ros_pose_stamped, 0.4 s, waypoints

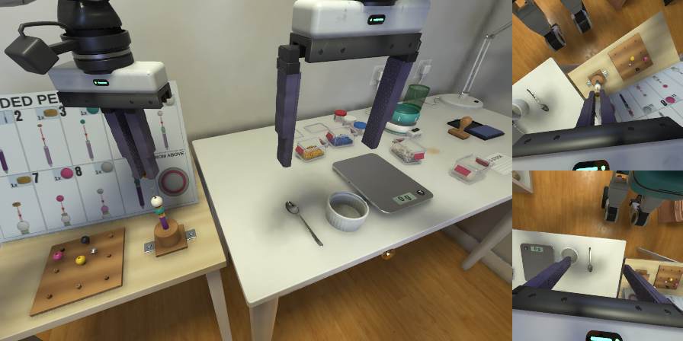R 384 -215 1022, 0 0 -100, 0 100 0, 128. L 509 49 955, 0 0 -100, 36 93 0, 11. Base. Camera 152 -28 1197, 75 -25 -61, -32 -95 0
right_pose: {position: {x: 0.3844, y: -0.2150, z: 1.0222}, orientation: {x: 0.000, y: 1.000, z: 0.000, w: 0.000}}
right_gripper: {position: 0.1280}
left_pose: {position: {x: 0.5086, y: 0.0486, z: 0.9551}, orientation: {x: 0.183, y: 0.983, z: 0.001, w: 0.001}}
left_gripper: {position: 0.0114}
base: {forward: 0.0000, left: 0.0000, turn_left: 0.000}

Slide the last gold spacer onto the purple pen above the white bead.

left_pose: {position: {x: 0.5090, y: 0.0494, z: 0.9475}, orientation: {x: 0.183, y: 0.983, z: 0.000, w: 0.001}}
left_gripper: {position: 0.0089}
base: {forward: -0.0001, left: 0.0000, turn_left: 0.000}
